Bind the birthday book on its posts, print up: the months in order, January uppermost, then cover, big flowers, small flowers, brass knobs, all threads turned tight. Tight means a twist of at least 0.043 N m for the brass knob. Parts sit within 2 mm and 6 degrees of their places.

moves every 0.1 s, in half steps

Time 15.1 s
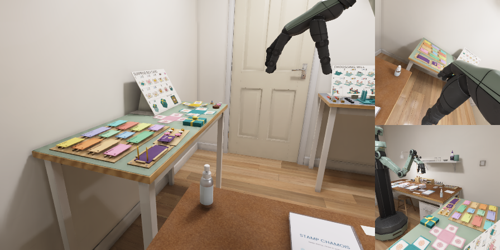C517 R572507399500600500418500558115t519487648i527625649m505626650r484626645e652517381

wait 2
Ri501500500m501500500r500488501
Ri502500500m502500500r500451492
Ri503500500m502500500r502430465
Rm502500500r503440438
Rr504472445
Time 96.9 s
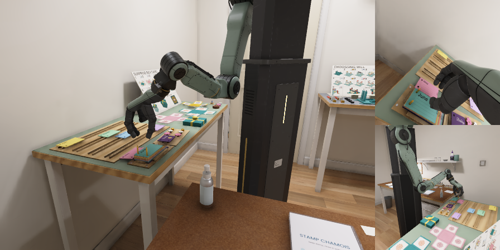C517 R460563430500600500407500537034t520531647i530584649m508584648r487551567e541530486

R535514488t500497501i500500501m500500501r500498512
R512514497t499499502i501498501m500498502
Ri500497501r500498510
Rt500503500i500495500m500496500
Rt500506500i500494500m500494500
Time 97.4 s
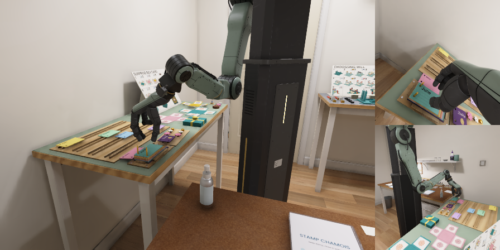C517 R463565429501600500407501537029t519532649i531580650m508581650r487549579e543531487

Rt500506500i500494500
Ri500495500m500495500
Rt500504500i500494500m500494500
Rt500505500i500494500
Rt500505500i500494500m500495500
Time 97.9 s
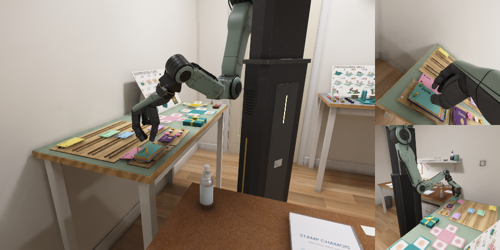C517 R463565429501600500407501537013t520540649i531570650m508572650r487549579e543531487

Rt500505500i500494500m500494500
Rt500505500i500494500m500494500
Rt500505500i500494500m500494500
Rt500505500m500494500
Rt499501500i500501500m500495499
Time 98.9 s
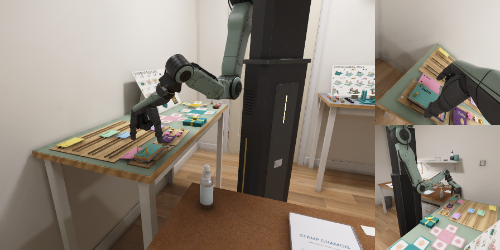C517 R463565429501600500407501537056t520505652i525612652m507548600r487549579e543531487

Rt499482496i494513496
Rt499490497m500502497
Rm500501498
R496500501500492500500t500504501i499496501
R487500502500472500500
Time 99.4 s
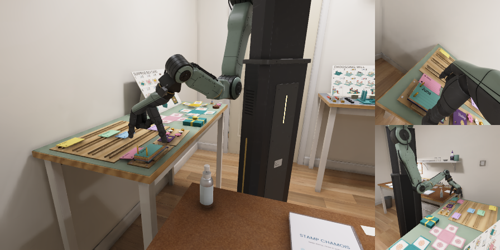C517 R463565429501600500406501535081t519488648i519624649m508552590r487549579e543531487

R480500506500456500500t500504501
R478500507498450501500i500498500
R480498506498448501500
R483500504499448503500
R482500502499450503500
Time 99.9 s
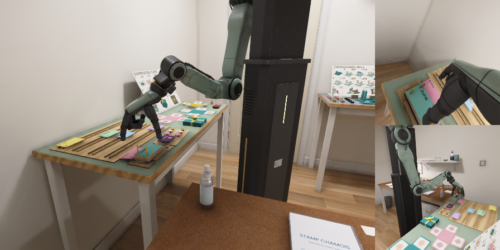C517 R457566430500600501401500484074t520492649i519619649m508552589r487549579e546533495

R483500504498450501500
R483500504498448501500
R483500504498450501500
R483500504500450500500
R483502504500450500500
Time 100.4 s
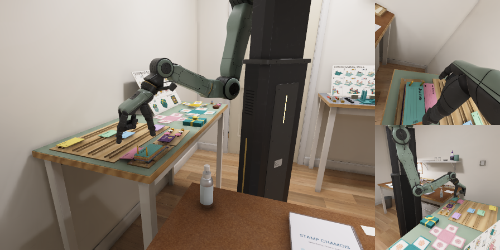C517 R453566431500600500418500443074t520492649i519620649m508552589r487549579e543533498

R483506504498448501500
R486510505498448501500
R488512503500450500500
R491518501500450500500
R493524500500456500500
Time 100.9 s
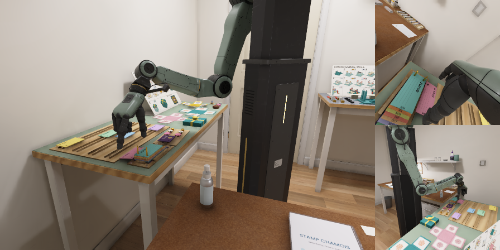C517 R449569431499600499458499409074t520492649i519620649m508552589r487549579e534531497

R498530501500474500500
R501526502500490500500
hold
hold
R500500500
hold
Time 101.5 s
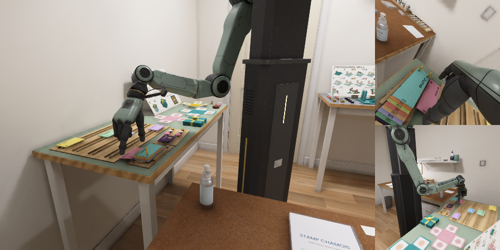C517 R449574432499600499466499406074t520492649i519620649m508552589r487549579e532530497

R500506500
R501516497502500499500
R502522496503498498500
R501522497
R500520500
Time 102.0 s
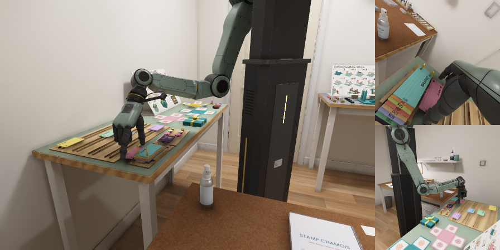C517 R449578431501600501467501406074t520492649i519620649m508552589r487549579e532530496

R500516500
R500512500
hold
hold
Rt500501500i500497501
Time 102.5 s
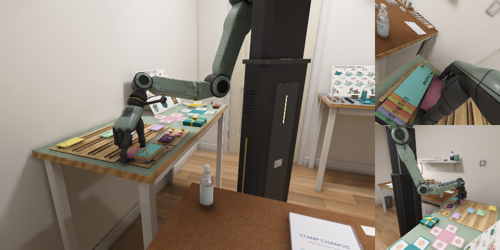C517 R449581431501600501467501406074t520492649i519620649m508552589r487549579e532530497

Rt500505500i500493501
R501500502
Rt500504500i500496500
Rt500501500i500501500
Rt500504501i500497501m500500499r500500499
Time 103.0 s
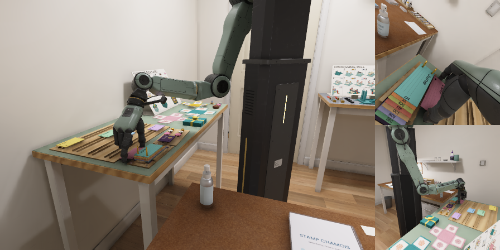C517 R449581431500600501467501406068t520497649i519615650m508552589r487549579e532530497

Rt500507501i500493501m500500496r500500496
Rt500507501
Rm500500496r500500496
Rt500507501m501500496r500500497
Rr500500497
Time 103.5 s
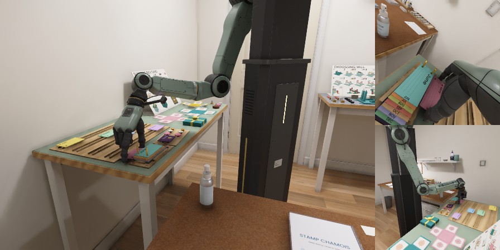C517 R449581431500600501466501406065t520498649i519613650m508552584r487549574e532530497

Rm500500496r500501497
hold
R500494500i501494501m500500496r500501497
R500488500
R500484500m500500497r500501497
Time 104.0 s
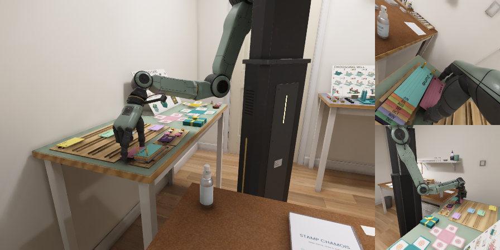C517 R449579431500600501467501406065t520498649i520613650m508552578r487550570e532530497

R500484500
R500490500m500501498r500501498
R500496500
hold
hold
R486498505
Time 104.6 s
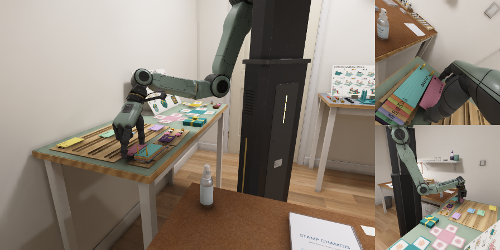C517 R449577431500600501467501406066t520498649i520613650m508553576r487551567e532530496

R473498511500502500500
R467498513
R466500514500502500500
R464500515
R466498514500504500500
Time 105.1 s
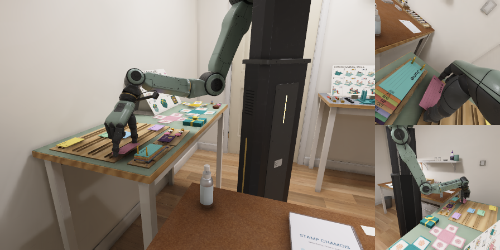C517 R441577434501600501465501406066t520498649i520613650m508553576r487551567e525527496

R466498514
R466498514
R473504511
R481510508
R492512506
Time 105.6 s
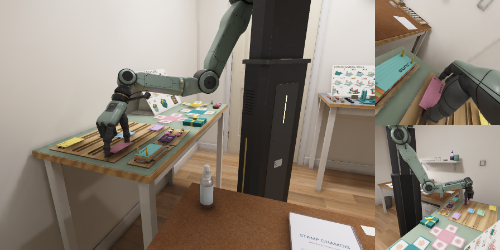C517 R432578438501600501464501407066t520498649i520613650m508553576r487551567e519525495

R497510502
hold
hold
R500504500498500501500t500505501i500495501
R500500500t500502500i500498500
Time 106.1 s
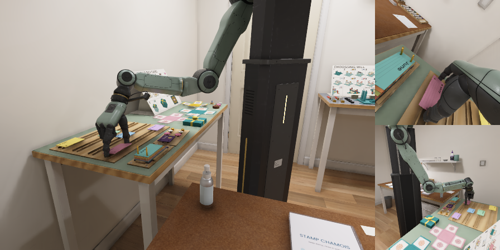C517 R432578438501600502464502407066t520498649i520613651m508553576r487551567e519525495

Rt499500500i500501500
R501500502t500499500
R501494502i500501500
R500488500t500499500i500501500
R500482500t500497500i500503500
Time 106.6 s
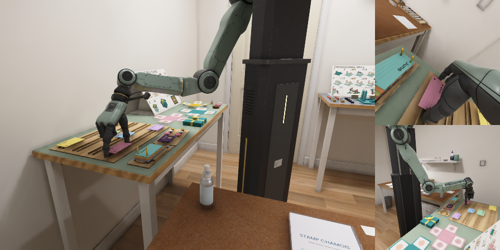C517 R432577438500600501464501407069t520496649i520614650m508553576r487551567e519525495

R500478500i500504500m500500501r500499501
R500478500i500503500m500499507r500498506
R500478500t500499500i500502500m500498509r500497508
Rm500499509r500498508
Rm500500507r500500506
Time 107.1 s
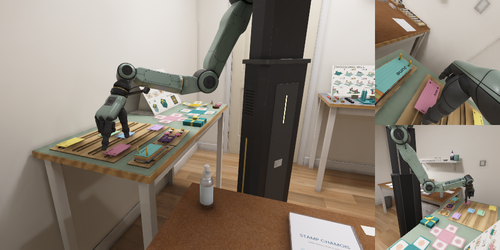C517 R432572438500600501464501407074t520493649i520620650m508552585r487548575e519525495

Rr500500504
hold
Rt499500500
Rt499499500i501501500m499500506r500500501
Rt500498499i505503499m499504524
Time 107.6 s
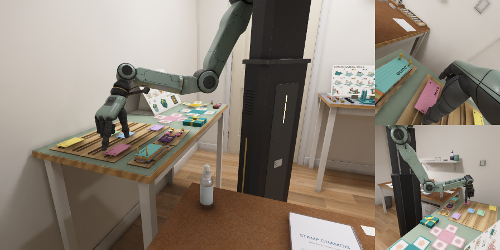C517 R432572438500600501464501407075t519492649i520620650m508552593r487548579e519525495

Rt500496499i508505499m498528549
Rt500496499i508505499m500556552
Rt500496499i506506498m501567534
R500498500m502540513
Rm501523501
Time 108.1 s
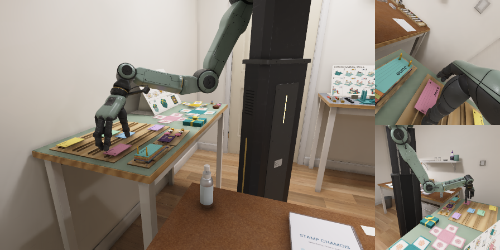C517 R432572438500600501464501407113t519487647i530621651m508618651r487548580e518525495

hold
R500500500500506500500t500502501i501501500m501500499
R501500502500530500500t500505501i501498499m500492499
R505498504500552500500t500508501i501495499m500489499
R505498504500558500500t500510501i500492499m500489500
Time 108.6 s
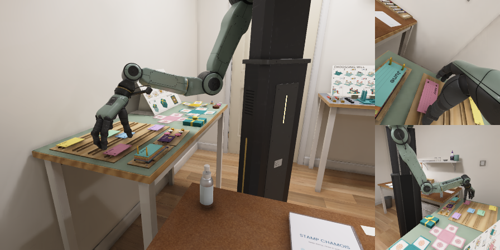C517 R432572438501600501445501417107t519491648i531617650m508616650r487548580e524527496

R504498502501554502500t500510500i500491499m500490500
R504500502501550502500t500507500i500490500m500489500
R501502502500550500500t500505499i500490500m500489500
R501504502500550500500t500503498i500489500m500489500
R503504501501548502500t500506499i500495500m500495500
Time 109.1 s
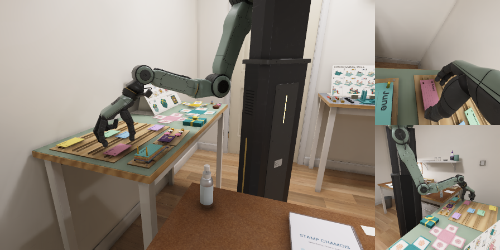C517 R433572439501600500411501454078t520503649i531601650m508599650r487548580e532530495

R502502499501548502500t500509500i500495500m500496500
R500502500500548500500t500510500i500496500
R500504500500548500500t500506500
R500504500500548500500t500505500
R500504500500548500500t500501500
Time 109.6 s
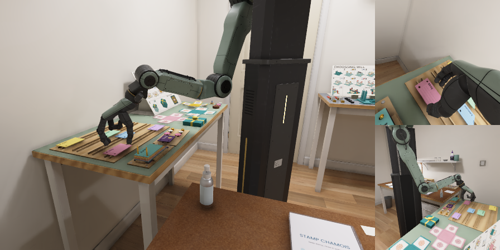C517 R433573439501600499400501504062t520514649i531595650m508595650r487548580e533529491

R502502499500546500500t500505500i500497500m500497500r500500498
R502504499502546499500t500501500i500499500m501500500r500501500
R500504500502542499500t500502500m500499500
R500502500500526500500i500501500m500501500r500500501
Ri500501500m500501500
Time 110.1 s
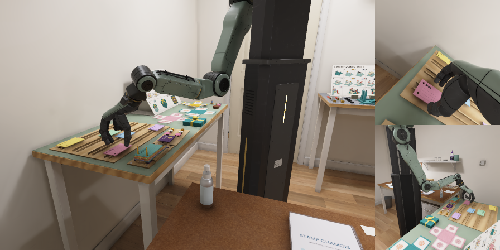C517 R433574439501600499407501537058t520517649i531594650m508594650r487549580e529527485

hold
hold
R501516502502498499500
R499530503
R499530503
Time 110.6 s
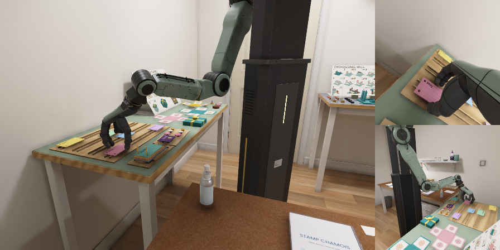C517 R433578439501600500407501536059t520517649i531595650m508595650r487548580e530527485

R501522502
R501512502
hold
R500504500502500499500
hold
